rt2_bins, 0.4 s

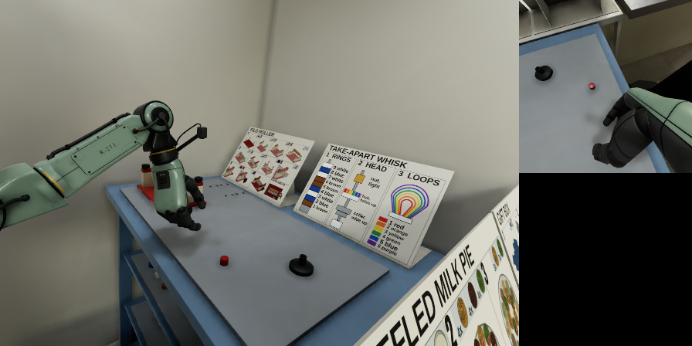R 457 -1 79, 68 15 -72, -52 -59 -62, 24, tips 20 26 148, 20 86 150, 8 52 89, -13 48 80. Base. Camera 123 -541 370, 68 69 -25, 73 -68 13

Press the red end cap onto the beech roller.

0 113 66 120 28 146 105 202 128 128 128 128 128 128 128 128 128 128 128 128 128 128 128
